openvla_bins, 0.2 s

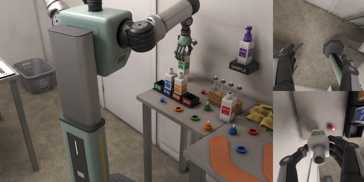R 304 -215 1837, 3 87 49, -77 33 -55, 49, tips 0 -33 144, 23 34 146, 0 34 146, -23 34 146. L -296 -402 1911, 3 88 48, 81 26 -52, 126, tips 0 76 145, 23 -74 147, 0 -74 147, -23 -74 147. Base. Camera 1720, -3 -87 -48

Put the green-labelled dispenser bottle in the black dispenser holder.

114 124 113 128 128 128 70 128 128 128 128 128 128 128 128 128 128 128 128 128 128 128 128 128 128 255 128 128 128 128 128 128 128 128 128 128 128 128 128 128 128
